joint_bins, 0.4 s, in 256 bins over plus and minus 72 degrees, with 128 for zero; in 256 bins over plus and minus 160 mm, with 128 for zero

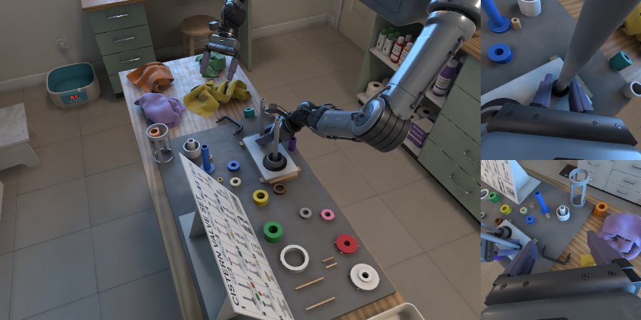R joints 46 74 -83 115 -15 -9 -115, 464 -245 1001, 51 52 -69, 71 -71 0, 94. L joints 46 21 -119 92 23 -42 -113, 371 -53 831, 56 -47 -68, -64 -77 0, 33. Torso joints 651. Base. Camera 741 789 1697, -22 -65 -73, -94 35 -2

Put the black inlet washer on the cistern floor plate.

128 128 128 128 128 128 128 255 128 128 128 128 128 128 128 157 128 128 128 128
